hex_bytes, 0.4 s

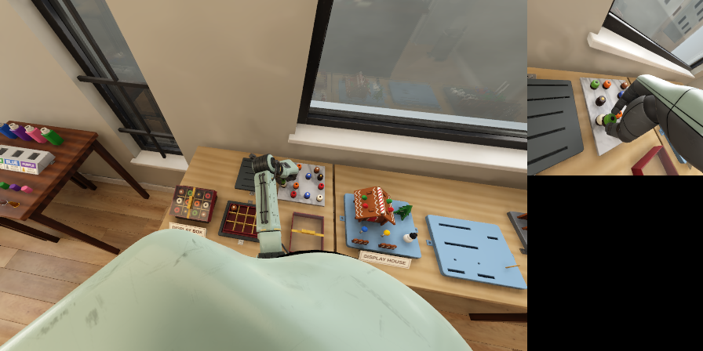R 93 819 530, 1 100 1, 82 -1 58, 10, tips 19 35 148, 21 76 150, 8 52 81, -14 49 72. Base. Head 44 56. Camera 915, 0 83 56, 100 0 0

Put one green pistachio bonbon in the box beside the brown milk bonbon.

8243487EB800800800FFF800800800800800800800800800800800800800800800800800
